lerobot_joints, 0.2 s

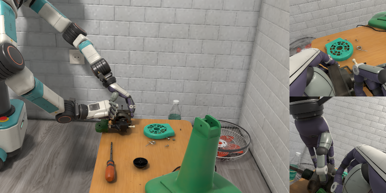R joints 39 67 -69 96 96 47 -12, 567 -324 335, 65 31 -69, 75 -16 64, 0, tips 18 42 103, 20 51 101, 7 33 70, -8 28 64, -17 31 56. L joints 78 -11 -89 59 23 -44 90, 598 -305 331, -14 -45 -88, -98 16 7, 73, tips 14 -9 123, 21 -98 121, 4 -96 123, -12 -95 120, -28 -91 104. Torso joints 7. Camera 435 -1469 951, 20 89 -41, 98 -20 4
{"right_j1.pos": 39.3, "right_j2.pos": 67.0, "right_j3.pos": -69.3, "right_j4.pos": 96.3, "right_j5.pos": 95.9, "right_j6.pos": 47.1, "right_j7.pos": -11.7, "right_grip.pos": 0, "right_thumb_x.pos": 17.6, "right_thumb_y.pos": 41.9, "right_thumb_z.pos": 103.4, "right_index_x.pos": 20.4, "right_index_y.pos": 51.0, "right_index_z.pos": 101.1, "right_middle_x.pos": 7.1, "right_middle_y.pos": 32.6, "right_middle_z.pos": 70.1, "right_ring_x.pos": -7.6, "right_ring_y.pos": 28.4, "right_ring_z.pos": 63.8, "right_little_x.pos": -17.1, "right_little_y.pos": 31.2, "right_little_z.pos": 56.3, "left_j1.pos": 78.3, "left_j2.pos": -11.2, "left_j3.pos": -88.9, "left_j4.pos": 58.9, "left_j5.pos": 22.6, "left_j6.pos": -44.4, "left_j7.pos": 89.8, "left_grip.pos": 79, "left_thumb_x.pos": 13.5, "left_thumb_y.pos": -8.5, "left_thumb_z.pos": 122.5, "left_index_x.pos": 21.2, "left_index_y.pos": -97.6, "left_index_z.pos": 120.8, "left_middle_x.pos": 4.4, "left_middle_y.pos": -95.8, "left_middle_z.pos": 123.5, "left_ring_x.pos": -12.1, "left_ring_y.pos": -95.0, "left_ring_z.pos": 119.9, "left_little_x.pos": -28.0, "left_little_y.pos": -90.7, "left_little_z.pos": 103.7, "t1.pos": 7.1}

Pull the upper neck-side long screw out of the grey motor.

{"right_j1.pos": 37.6, "right_j2.pos": 68.9, "right_j3.pos": -69.4, "right_j4.pos": 98.5, "right_j5.pos": 95.8, "right_j6.pos": 48.6, "right_j7.pos": -11.8, "right_grip.pos": 0, "right_thumb_x.pos": 17.6, "right_thumb_y.pos": 42.9, "right_thumb_z.pos": 102.4, "right_index_x.pos": 20.4, "right_index_y.pos": 51.0, "right_index_z.pos": 100.1, "right_middle_x.pos": 7.1, "right_middle_y.pos": 31.6, "right_middle_z.pos": 68.1, "right_ring_x.pos": -7.6, "right_ring_y.pos": 28.4, "right_ring_z.pos": 60.8, "right_little_x.pos": -16.1, "right_little_y.pos": 31.2, "right_little_z.pos": 54.2, "left_j1.pos": 78.2, "left_j2.pos": -11.3, "left_j3.pos": -88.9, "left_j4.pos": 58.8, "left_j5.pos": 22.6, "left_j6.pos": -44.4, "left_j7.pos": 89.8, "left_grip.pos": 62, "left_thumb_x.pos": 17.0, "left_thumb_y.pos": -53.8, "left_thumb_z.pos": 108.5, "left_index_x.pos": 20.0, "left_index_y.pos": -72.0, "left_index_z.pos": 123.5, "left_middle_x.pos": 5.0, "left_middle_y.pos": -76.1, "left_middle_z.pos": 122.4, "left_ring_x.pos": -12.8, "left_ring_y.pos": -88.5, "left_ring_z.pos": 120.7, "left_little_x.pos": -28.0, "left_little_y.pos": -90.8, "left_little_z.pos": 104.0, "t1.pos": 7.0}
